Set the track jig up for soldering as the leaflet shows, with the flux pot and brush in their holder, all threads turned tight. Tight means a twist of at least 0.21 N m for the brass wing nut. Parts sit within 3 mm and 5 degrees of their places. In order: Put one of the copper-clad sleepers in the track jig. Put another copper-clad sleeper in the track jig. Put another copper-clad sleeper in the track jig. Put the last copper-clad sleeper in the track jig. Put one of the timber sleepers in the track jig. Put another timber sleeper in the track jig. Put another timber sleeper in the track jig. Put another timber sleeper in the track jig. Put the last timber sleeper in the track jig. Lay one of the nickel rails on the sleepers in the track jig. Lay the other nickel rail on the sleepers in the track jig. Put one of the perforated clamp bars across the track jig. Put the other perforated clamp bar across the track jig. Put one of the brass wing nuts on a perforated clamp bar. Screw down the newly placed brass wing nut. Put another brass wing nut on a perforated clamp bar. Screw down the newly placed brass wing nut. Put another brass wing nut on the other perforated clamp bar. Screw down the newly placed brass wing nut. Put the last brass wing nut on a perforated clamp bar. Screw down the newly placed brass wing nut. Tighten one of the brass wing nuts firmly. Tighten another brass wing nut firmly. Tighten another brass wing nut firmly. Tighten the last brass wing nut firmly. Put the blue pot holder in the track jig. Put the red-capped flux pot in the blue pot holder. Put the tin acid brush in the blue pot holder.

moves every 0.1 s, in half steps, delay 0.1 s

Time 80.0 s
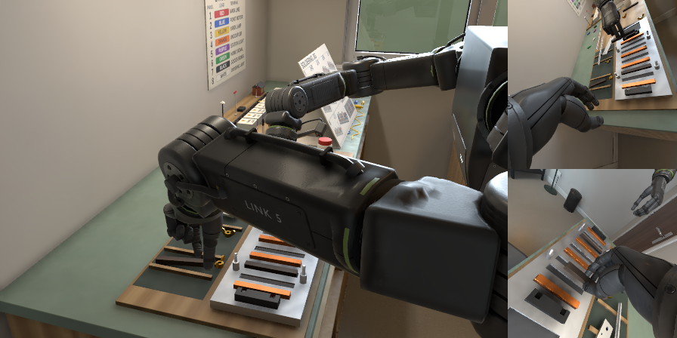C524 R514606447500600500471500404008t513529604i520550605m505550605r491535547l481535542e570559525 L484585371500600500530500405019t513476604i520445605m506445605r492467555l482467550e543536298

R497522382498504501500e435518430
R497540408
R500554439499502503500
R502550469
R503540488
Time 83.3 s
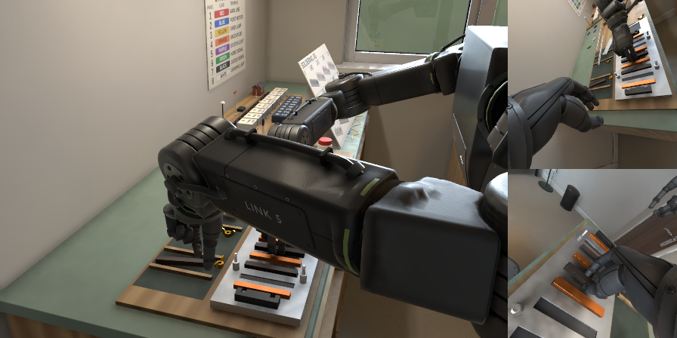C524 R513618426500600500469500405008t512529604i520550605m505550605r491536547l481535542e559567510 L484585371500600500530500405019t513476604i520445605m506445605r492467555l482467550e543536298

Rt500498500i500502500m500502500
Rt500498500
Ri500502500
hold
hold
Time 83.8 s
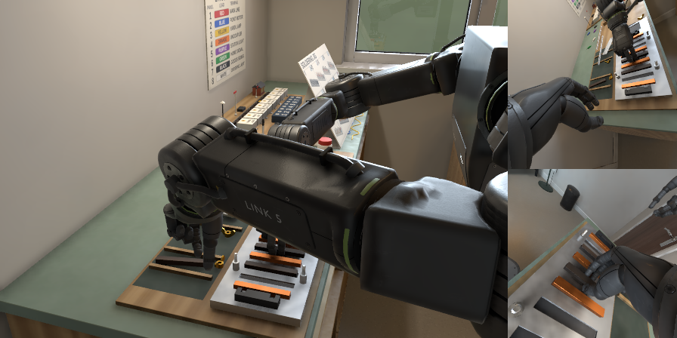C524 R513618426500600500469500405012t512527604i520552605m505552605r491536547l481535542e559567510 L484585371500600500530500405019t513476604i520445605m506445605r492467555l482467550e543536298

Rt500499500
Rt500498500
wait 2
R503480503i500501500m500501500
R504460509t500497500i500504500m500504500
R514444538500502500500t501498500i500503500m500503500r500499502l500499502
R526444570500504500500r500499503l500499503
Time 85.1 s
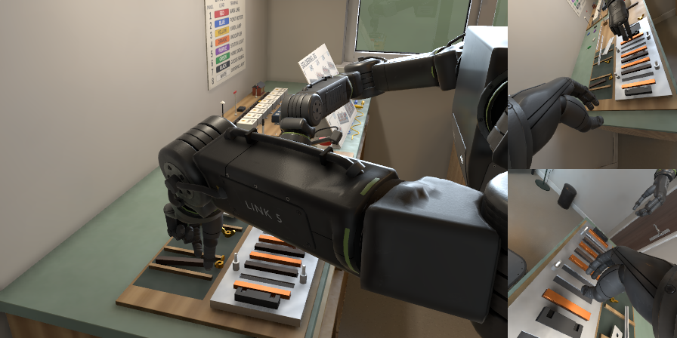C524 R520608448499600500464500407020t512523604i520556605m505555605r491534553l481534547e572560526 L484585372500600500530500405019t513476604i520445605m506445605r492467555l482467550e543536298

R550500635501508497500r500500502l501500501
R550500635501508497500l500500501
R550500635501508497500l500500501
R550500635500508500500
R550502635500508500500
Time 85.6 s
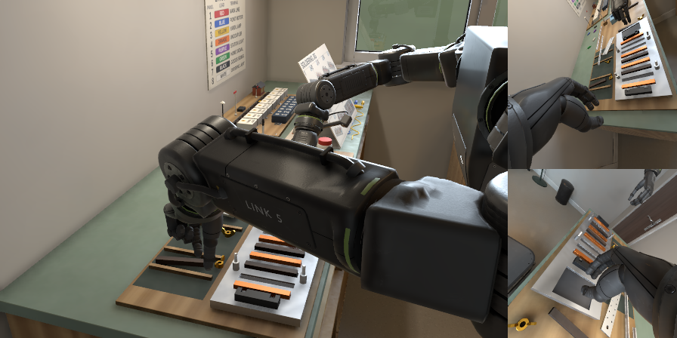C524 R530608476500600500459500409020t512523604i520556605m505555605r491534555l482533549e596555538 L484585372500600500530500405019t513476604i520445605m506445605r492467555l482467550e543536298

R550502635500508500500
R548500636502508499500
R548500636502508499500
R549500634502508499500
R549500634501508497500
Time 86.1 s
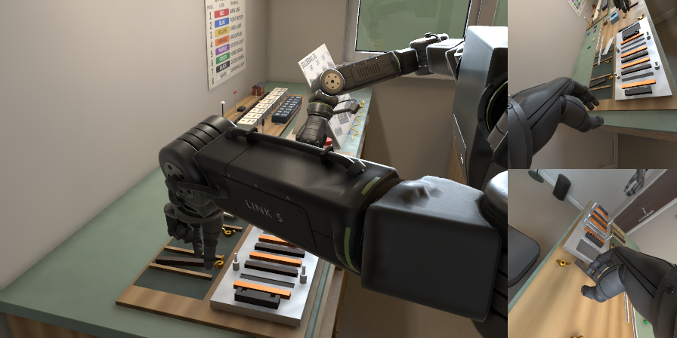C524 R539608504499600500453499412020t512523604i520556605m505555605r491534555l482533549e617548541 L484585372500600500530500405019t513476604i520445605m506445605r492467555l482467550e543536298

R549500634501508497500
R549504634500508500500
R547512628500508500500
R540526607
R530538581502504499500
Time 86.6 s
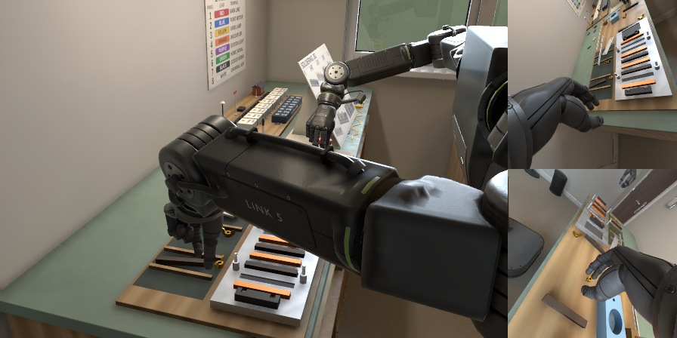C524 R549609531500600499448499414020t512523604i520556605m505555605r491534555l482533549e628543541 L484585372500600500530500405019t513476604i520445605m506445605r492467555l482467550e543536299

R519542549
R510536524502502499500
R506522508
hold
hold
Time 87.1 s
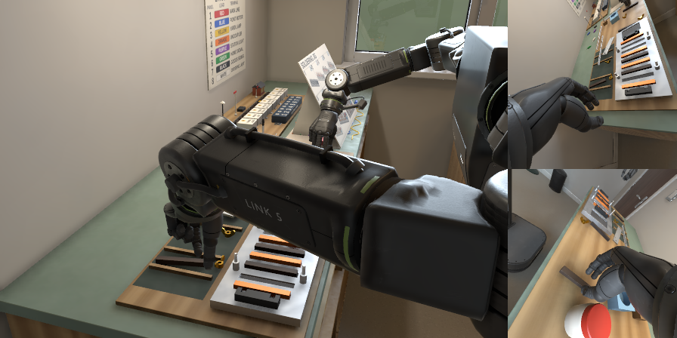C524 R552616540500600500447500415020t512523604i520556605m505555605r491534555l482533549e627544541 L484585372500600500530500405019t513476604i520445605m506445605r492467555l482467550e543536299

hold
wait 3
R498498496
hold
hold
hold
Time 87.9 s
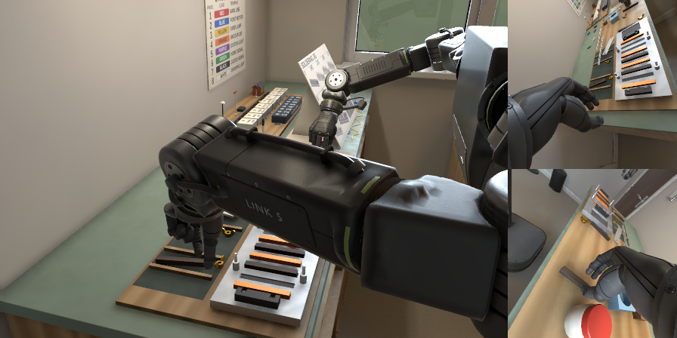C524 R552616539500600500447500415020t512523604i520556605m505555605r491534555l482533549e627544541 L484585372500600500530500405019t513476604i520445605m506445605r492467555l482467550e543536299

hold
R503506497
R503512497
R503522497
R501528497
R502526499
R502518499
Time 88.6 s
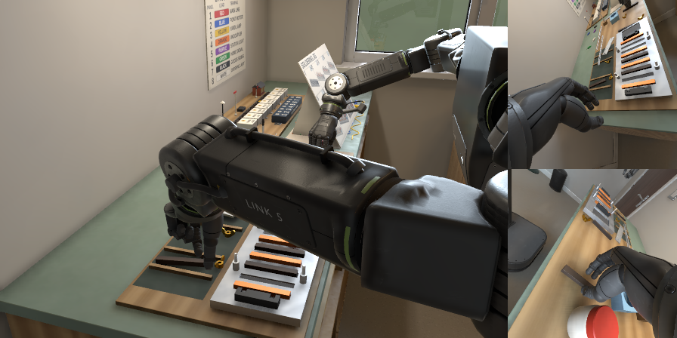C524 R552620539500600500447500415020t512523604i520556605m505555605r491534555l482533549e626546541 L484585372500600500530500405019t513476604i520445605m506445605r492467555l482467550e543536299

hold
hold
hold
Rt500502500i500498500m500498500l501499501
Rt500504500i500496500m500495500
Ri500496500
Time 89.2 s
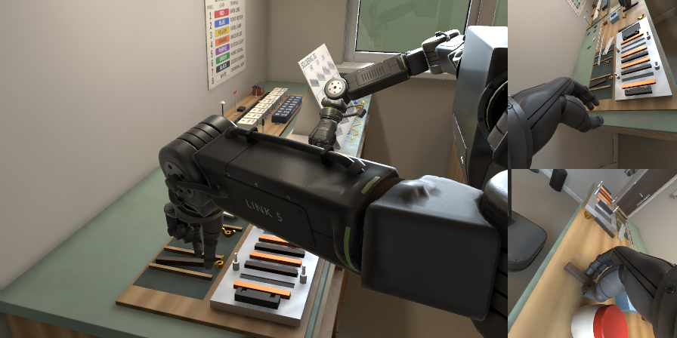C524 R552622539500600500447500415019t513523604i520555605m505555605r491534555l482533549e625546541 L484585372500600500530500405019t513476604i520445605m506445605r492467555l482467550e543536299

Rt500503500i500495500m500495500
Rt500503500i500495500m500496500
hold
Ri500499499m500499499
Rt501507498i499498499m500498498r500500498l500501499
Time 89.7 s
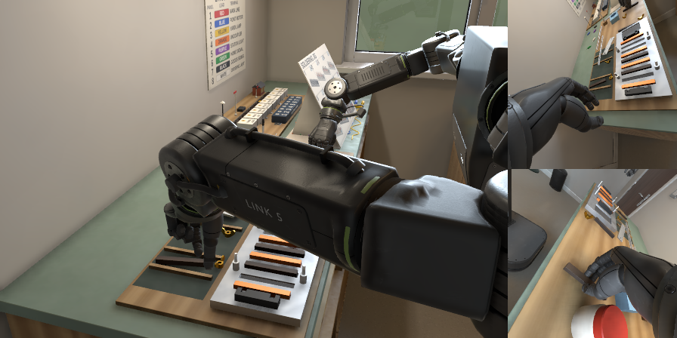C524 R552622539500600500447500415010t513527604i520549606m505549606r491534556l482533550e625546541 L484585372500600500530500405019t513476604i520445605m506445605r492467555l482467550e543536299

Rt501511496i499496498m500496497l500500498
Rr500500497
Rt501510497i499494498m500494498l501500498
Rr500500498l501500498
Rr500500498
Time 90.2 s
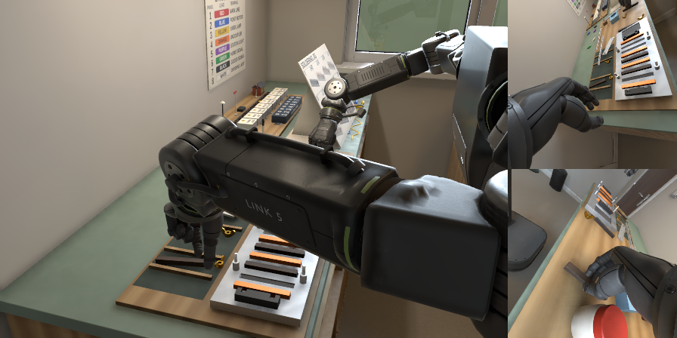C524 R552622539500600500447500415008t513529604i520549605m505549604r492534553l482533548e625546541 L484585372500600500530500405019t513476604i520445605m506445605r492467555l482467550e543536299

Rr500500498l500500498
hold
Rm499495498r500500498l500500498
hold
R502492499
R502480499r500501498l500501499
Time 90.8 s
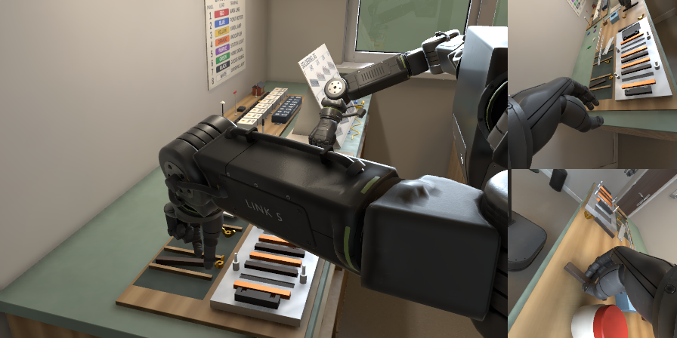C524 R552622539500600500447500415008t513528604i519549605m505548605r492534550l482533545e625546541 L484585372500600500530500405019t513476604i520445605m506445605r492467555l482467550e543536299

R497462488
R492446471500498500500
R482444444500496500500
R472454414500492500500
R464470391500490500500
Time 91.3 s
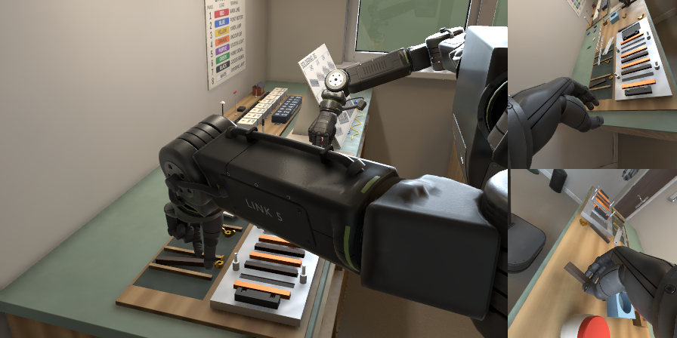C524 R550615535500600500448500415008t513528604i519549605m505548605r492534548l482534544e627544541 L484585372500600500530500405019t513476604i520445605m506445605r492467555l482467550e543536299

R459482380500490500500e467510505
R458488377500490500500e454514505
R457492375498490501500
R459492374498490501500
R459494374498490501500
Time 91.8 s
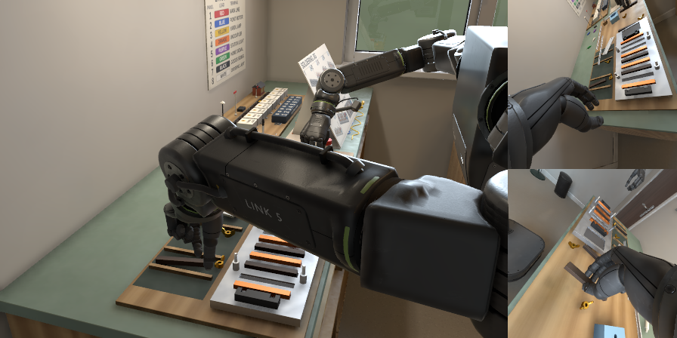C524 R542611511501600501454501411008t513528604i519549605m505548605r492534548l482534544e621546541 L484585372500600500530500405019t513476604i520445605m506445605r492467555l482467550e543536299

R459494374498490501500
R457494375498490501500
R457494375499492503500t500511497i500496499r500501499l500501499
R457494375499492503500e402526479
R459494374501490502500e397524473
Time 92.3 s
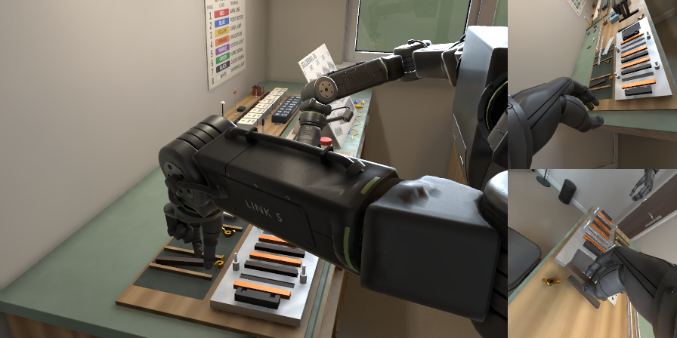C524 R533610485501600500460500408008t513528604i520549605m505548605r492535548l482534543e605553540 L484585372500600500530500405019t513476604i520445605m506445605r492467555l482467550e543536299

R459494376500490500500e394524465
R459496376500490500500e392524457
R459502376498490501500e393524448
R462514388
R472530410499494503500
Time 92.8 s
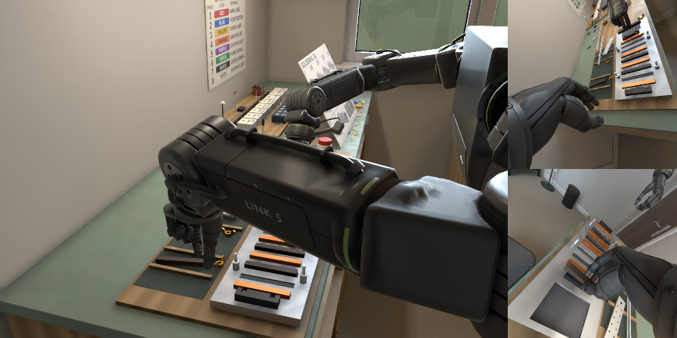C524 R524609460501600501467501406008t513529604i520549605m505549605r492535547l482535543e582558533 L484585372500600500530500405019t513476604i520445605m506445605r492467555l482467550e543536298

R483536440499496503500
R493536468
R499526487
R501514497
hold
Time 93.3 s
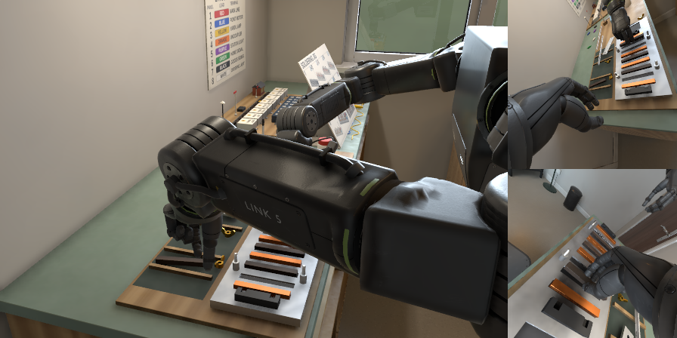C524 R519616447500600500470500405008t513529604i520549605m505549605r492535547l482535543e572563525 L484585371500600500530500405019t513476604i520445605m506445605r492467555l482467550e543536298

hold
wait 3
R503500503
hold
R503500503i499495498m500495498r499501500
hold
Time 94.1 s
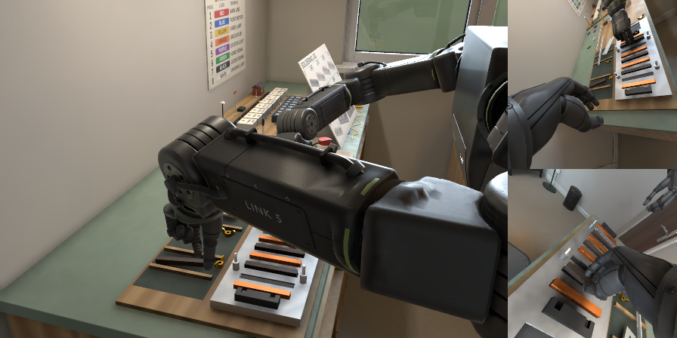C524 R519616447500600500470500405008t513529604i520549605m505549605r492535547l482535543e573563525 L484585371500600500530500405019t513476604i520445605m506445605r492467555l482467550e543536298

hold
hold
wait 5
R503500501501496502500
R503502501
R502504499501496502500
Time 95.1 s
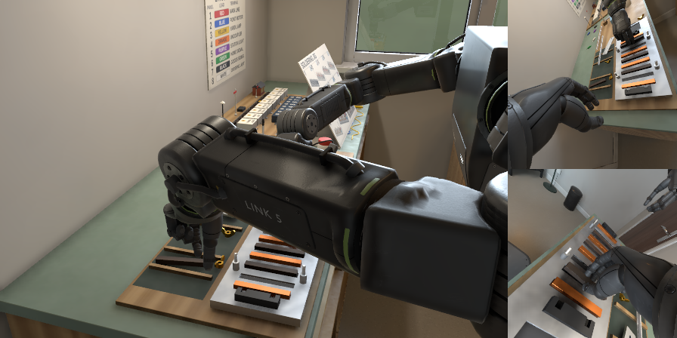C524 R519617447500600500470500404008t513529604i520549605m505549605r491536547l482535543e573563525 L484585371500600500530500405019t513476604i520445605m506445605r492467555l482467550e543536298

R502506499
R503506501
R503506501
hold
hold
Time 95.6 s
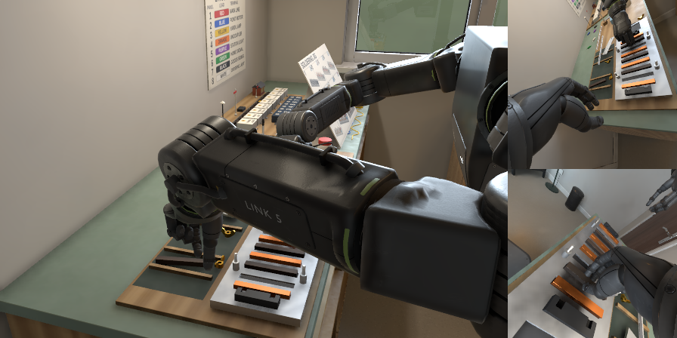C524 R519618447499600500472500404008t513529604i520549605m505549605r491536547l482535543e573564525 L484585371500600500530500405019t513476604i520445605m506445605r492467555l482467550e543536298

hold
Rt500508497i499496499m500496498
Rt500503499i500499499m500499499
Rt500499500i500501500m500501500
Rt500499500i500501500m500501500
Rt500498500i500502500m500502500
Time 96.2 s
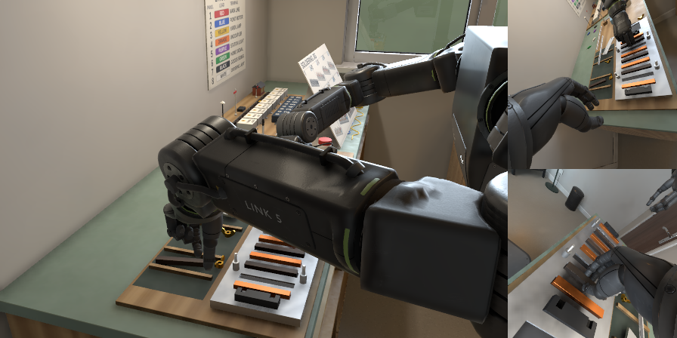C524 R519618447499600500472500404009t512528604i520550605m505550605r491536547l482535543e573564525 L484585371500600500530500405019t513476604i520445605m506445605r492467555l482467550e543536298

Rt500498500i500502500
hold
hold
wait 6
R503482501 L496506517500504500500t500501500i500499500
R504462505 L492514536500508500500e466484523
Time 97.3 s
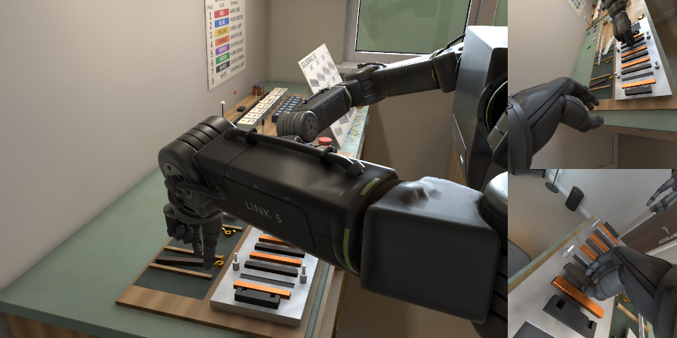C524 R519618447499600500472500404014t512526604i520552605m505552605r491536547l482535543e573564525 L484585371500600500530500405019t513476604i520445605m506445605r492467555l482467550e543536298

R505438522500506500500m500502500r500498502l500499503 L481526563500514500500e438480544
R507424543498514501500i500501500r501498503 L474534581501518502500e425480559
R509420570500522500500r500499505l501499505 L468542597501522502500e414482574
R512424588500528500500 L467546606501526502500e408492590
R513430601499532498500r500500502l500500502 L465548611501526502500
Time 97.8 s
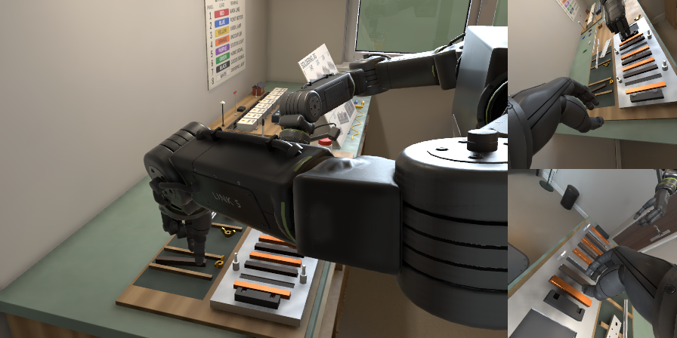C524 R520608451499600500467500406015t512525604i520553605m505553605r492534550l481534545e577558530 L480589381501600500522500402020t512477604i520444605m506445605r492467555l482467550e531532307

R513436606499534498500r500500502l500500501 L466550613500526500500
R514438607499534498500l500500501 L465550611501526502500
R514440607499534498500r500500502 L465550611501526502500
R514440607500534500500l500500501 L466556608501526502500
R515442609500534500500r500500501 L470562602501524502500
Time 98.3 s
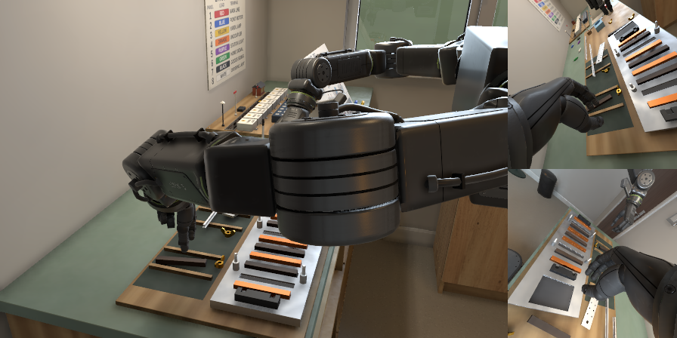C524 R522593474499600500444500417015t512525604i520553605m505554605r491534554l482533549e594550538 L471601406501600499501499400020t512477604i520444605m506445605r492467555l482467550e514535328

R515444609499536498500 L477566582501520502500e466552602
R515448609499536498500 L483564557503514501500e479548579
R513468597501532497500 L492552532
R512490578502526499500 L497538514
R508510549502516499500 L500522504
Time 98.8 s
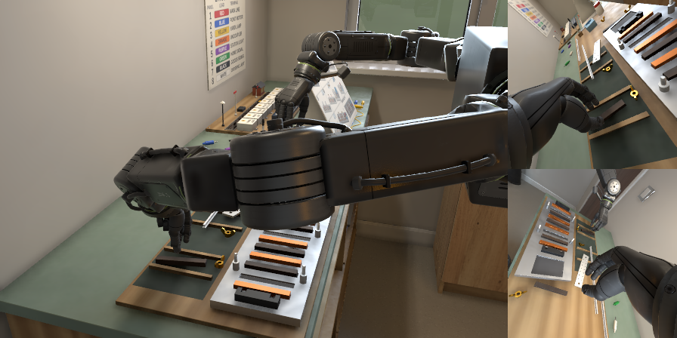C524 R525582497500600499425499433015t512525604i520553605m505554605r491534555l482533549e609544542 L466614422501600500488500401020t512477604i520444605m506445605r492467555l482467550e507545347

R504516524
R502514510
hold
hold
R501500497
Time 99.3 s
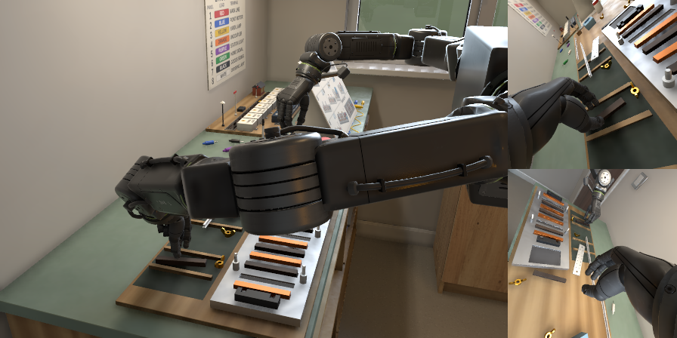C524 R525584504500600500421500439015t512525604i520553605m505554605r491534555l482533549e613543542 L466616423501600500488500401020t512477604i520444605m506445605r492467555l482467550e507547349

hold
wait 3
R500498496
hold
hold
hold
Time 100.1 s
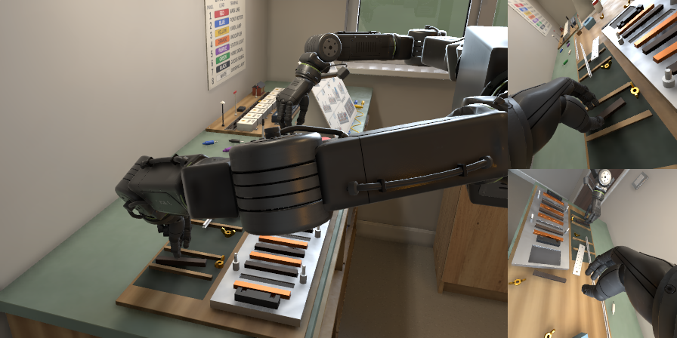C524 R525585503500600500421500439015t512525604i520553605m505554605r491534555l482533549e613544542 L466616423500600500488500401020t512477604i520444605m506445605r492467555l482467550e507547348

hold
L504504498
L504512498
L504522498501500502500
R501498497500502500500 L501528497
L501524497
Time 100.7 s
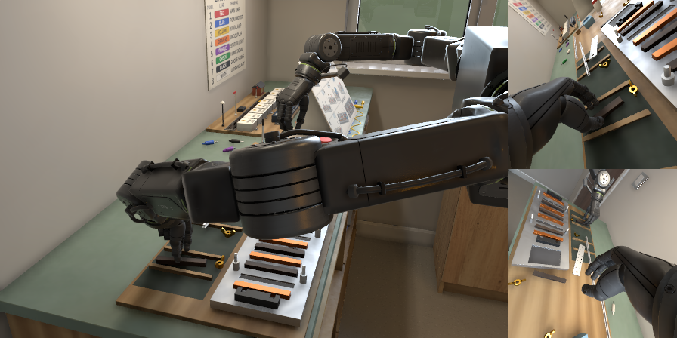C524 R525585503500600500421500439015t512525604i520553605m505554605r491534555l482533549e613544542 L466618423500600500488500401020t512477604i520444605m506445605r492467555l482467550e507548349

L504518498
L504510498
R504500498
hold
Lt500497500i500503500m500502500
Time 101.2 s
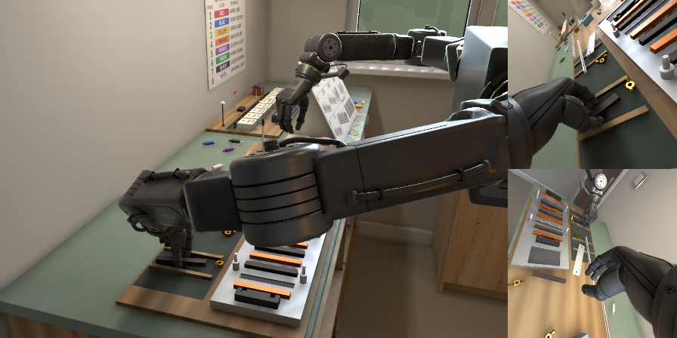C524 R525585503500600500420500439015t512525604i520553605m505554605r491534555l482533549e613543542 L466622422500600500488500401020t512477604i520444605m506445605r492467555l482467550e508550349

Lt500495500i500505500m500505500
Li500505500
Lt500496500i500505500m500505500
Lt500496500i500504500m500504500
Lt500496499i500502499m499501499
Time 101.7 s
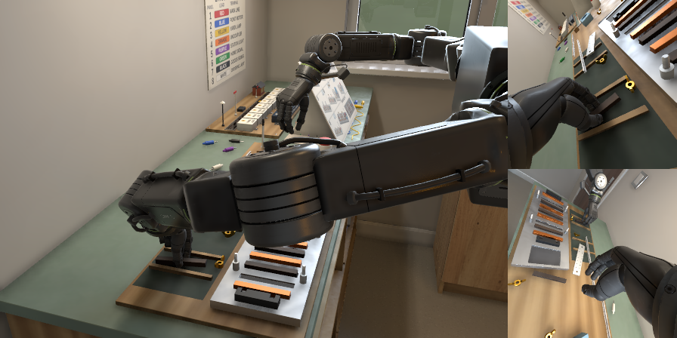C524 R525585503500600500420500439015t512525604i520553605m505554605r491534555l482533549e613544542 L466622422500600500488500401010t513473605i520450606m506450605r492467555l482467550e508551349

Lt501492497i499503498m499503498r500499498l501500498
R501498497 Lt501488496i499505498m499504498r500500497
Lt501489496
Li499506498m500505498r500500498l500500498
Lt501490497m500506498r500500498
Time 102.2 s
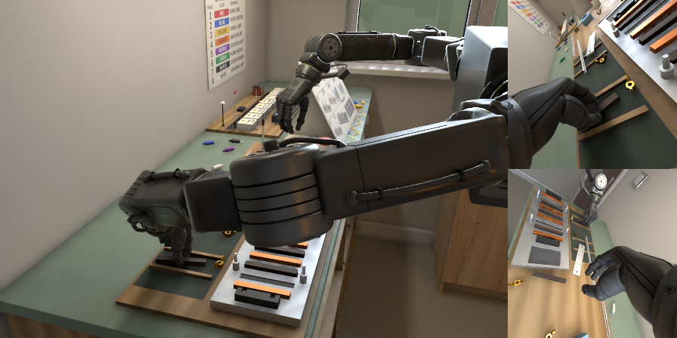C524 R525585503500600500420500439015t512525604i520553605m505554605r491534555l482533549e613544542 L466622422500600500488500401008t512471604i520450605m505450605r492467553l483467548e508551349

Lr500500498l500500498
Lr500500498l500500498
hold
Lm500505498r500500498l500499498
L502490499
L502478499
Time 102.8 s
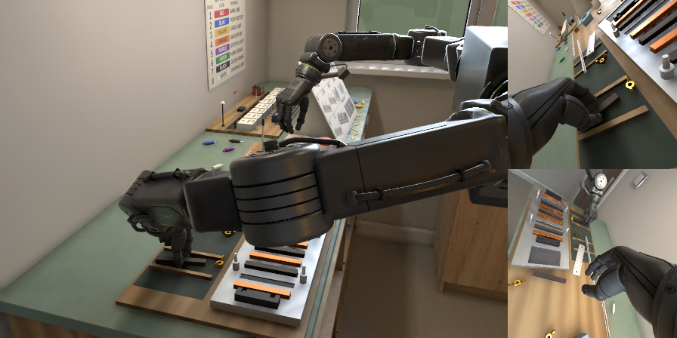C524 R525585503500600500420500439015t512525604i520553605m505554605r491534555l482533549e613544542 L466622422500600500488500401008t512471604i520451605m505451605r492467550l482467545e508551349

L507458495500502500500r499499499l500499499
L516438491e498460481
L536426482500506500500
L563424469500508500500
L588434457500512500500r500499499
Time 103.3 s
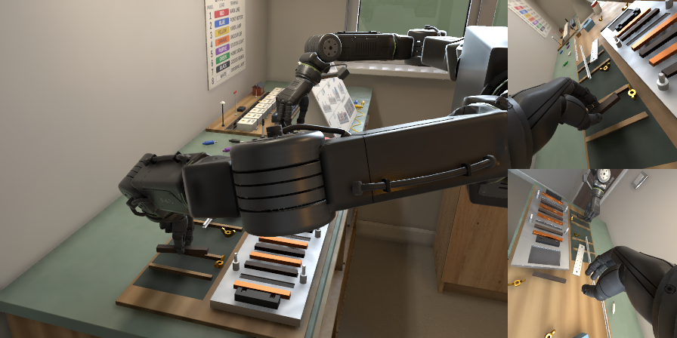C524 R525585503500600500420500439015t512525604i520553605m505554605r491534555l482533549e613543542 L468613422499600500486500401008t512471604i520451605m505451605r491466548l482465543e508545345

L607450450499514498500e533458416
L616466446499514498500e538466416
L620478444499516498500e540474422
L618496445499516498500e540490431
L610522448498514496500e536504441
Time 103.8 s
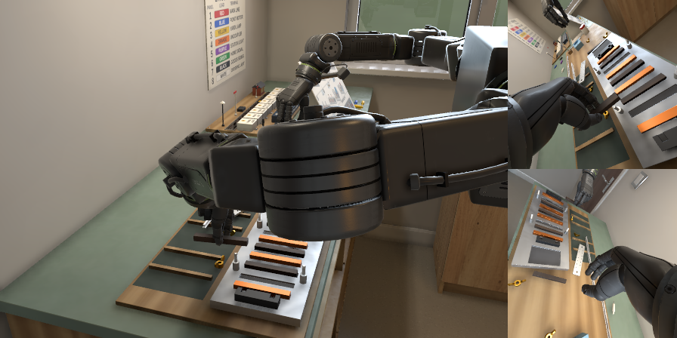C524 R525585503500600500420500439015t512525604i520553605m505554605r491534555l482533549e613544542 L488604412498600500478500403008t512471604i520451605m505451605r492465547l482465543e514536328

L590548457500512496500e527520458
L563566470e513528479
L536564482e503528497
L518550492500502500500
L507532497
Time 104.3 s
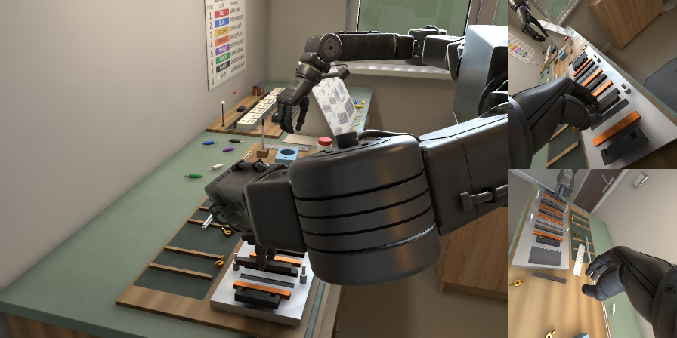C524 R525585503500600500420500439015t512525604i520553605m505554605r491534555l482533549e613543542 L505611405500600500471500404008t512471604i520451605m505451605r492465547l482465543e520539320

hold
hold
hold
hold
hold
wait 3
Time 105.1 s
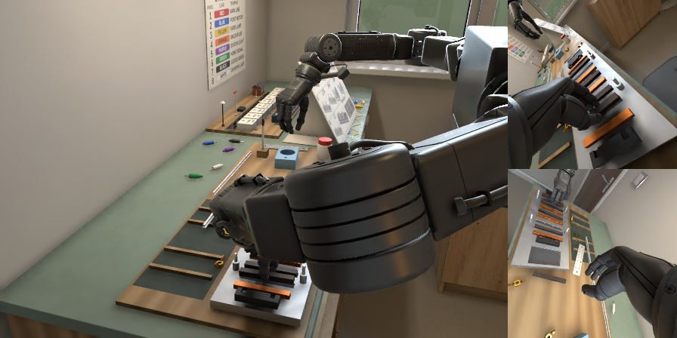C524 R525585503500600500420500439015t512525604i520553605m505554605r491534555l482533549e613543542 L506616404500600500470500405008t512471604i520451605m505451605r492465547l482465543e519540320

hold
L502500499502502504500
L504502500502502506500
L504504500502500506500
L502506499
L502506499501500502500
L502506499
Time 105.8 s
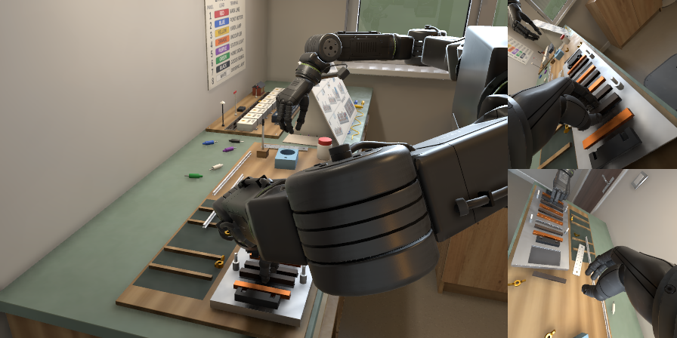C524 R525585503500600500420500439015t512525604i520553605m505554605r491534555l482533549e613543542 L506617404497600501470500405008t512471604i520451605m505451605r492465547l482465543e520540320

hold
hold
Li499505499m499506497r500499500
hold
hold
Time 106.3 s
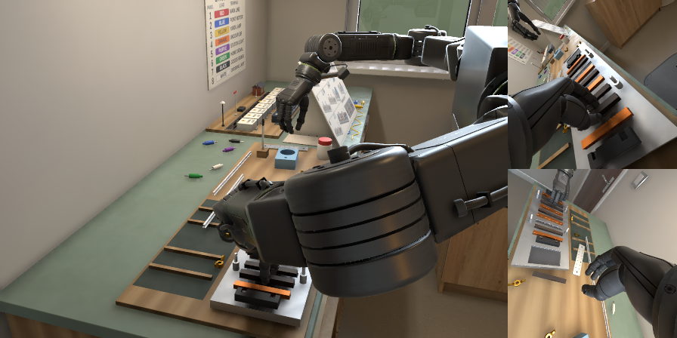C524 R525585503500600500420500439015t512525604i520553605m505554605r491534555l482533549e613543542 L506618404497600501469500405008t512471604i519451605m505451605r492465547l482465543e519541320

Lt500493498i500503499m500504498
Lt500498500i500501500m500501500
Lt500501500i500499500m500499500
Lt500501500i500498500m500498500
Lt500501500i500497500m500498500
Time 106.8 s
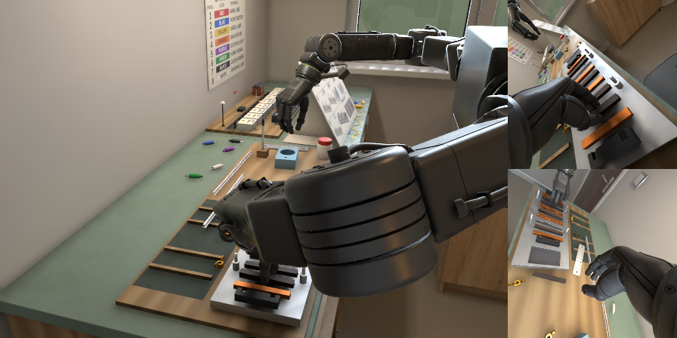C524 R525585503500600500420500439015t512525604i520553605m505554605r491534555l482533549e613543542 L506618404497600501469500405010t512473605i520450606m505450605r492464547l482465543e519541320

Lm500498500
Lt500501500i500498500
hold
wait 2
R507494517 L502480499
R513488536 L502462506t500502500i500498500m500498500
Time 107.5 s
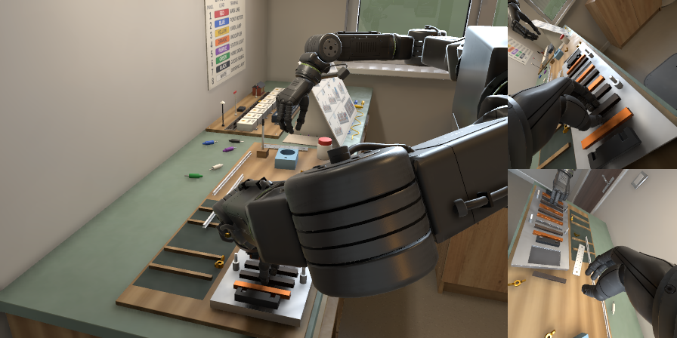C524 R525585503500600500420500439015t512525604i520553605m505554605r491534555l482533549e613543542 L506618404497600501469500405014t512474604i520448605m505448605r492464547l482465543e519541320

R523482562 L509446531500502500500i500497500m500497500r500500501l500501502
R528480579 L517444560498506501500t501502500r500500503l500501503e472470545
R530488585r500499501 L526458591497508499500r500501503l501502503e455468572
R526502576 L530474609499510498500m500499500r500502505l501501504e448478597
R519512553 L533488621499510498500t500501500r500501504e447486614
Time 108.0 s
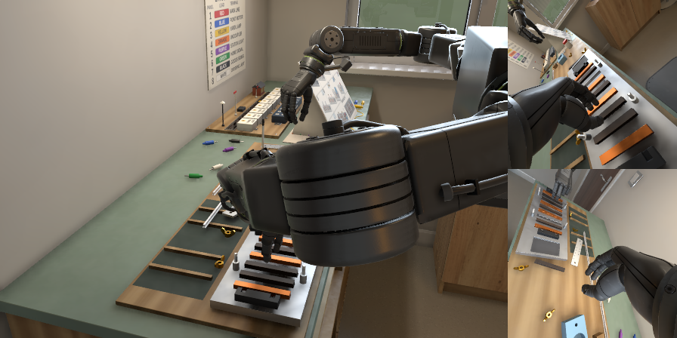C524 R529582515500600500420500439015t512525604i520553605m505554605r491534555l482533549e619542542 L508609412497600501467499406019t513476605i520445605m505445605r492465550l482466546e516536325

R510518528 L533496623502510499500r500501504l500500503e454494620
R507512510 L534496625502510499500r500500502
L536498624502510499500r500500502
L536500624502510499500l500500501
L537500626502510499500e488512627
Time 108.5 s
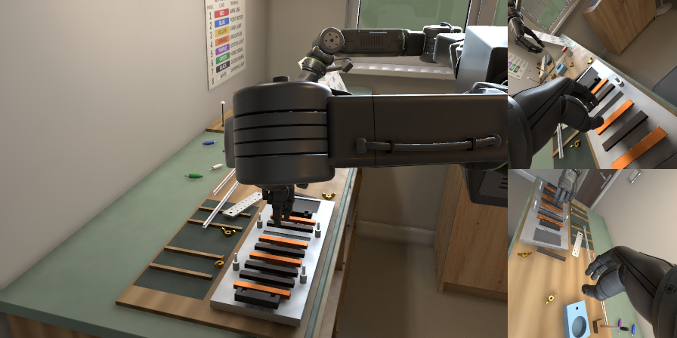C524 R531585522500600500420500439015t512525604i520553605m505554605r492533556l482533549e622541541 L514608438498600500460499408020t513477605i520444605m505444605r492466555l482467549e507534349

R501498497 L534500625502510499500e496516626
L534500625502510499500e505518627
L534500625500510500500e513524625
L536502624502510499500e522528621
L534506625502510499500
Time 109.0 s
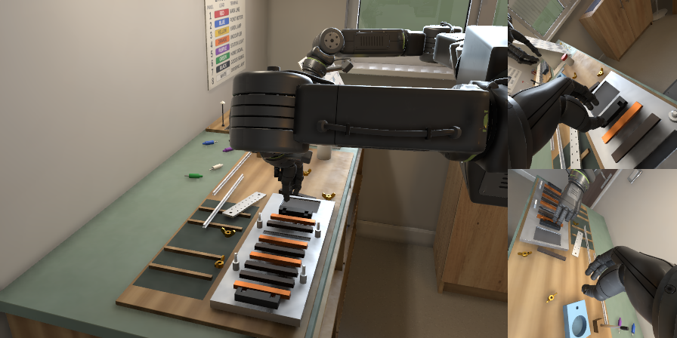C524 R531585522500600500420500439015t512525604i520553605m505554605r492533556l482533549e622541541 L520608462499600500454499411020t513477605i520444605m505444605r492466556l482467550e506538376

L534514618502510499500
L528526599502508499500
L521536574e538564573
L514538542e527558543
L505534517e517548519
